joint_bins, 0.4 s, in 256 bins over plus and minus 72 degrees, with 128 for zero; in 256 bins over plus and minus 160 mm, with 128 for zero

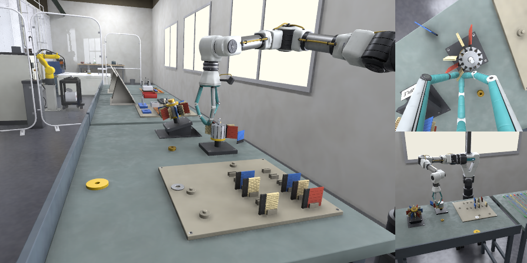R joints 119 68 -123 102 97 -80 -5, 550 -458 944, 1 0 -100, 81 59 0, 4, tips 0 -11 199, 6 4 199, -5 4 199. Torso joints 342. Base. Camera 809 557 1179, -20 -95 -25, -98 20 4

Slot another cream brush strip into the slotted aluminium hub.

131 129 130 129 130 124 127 25 128 122 128 134 132 128 122 132 128 128 128 128 128
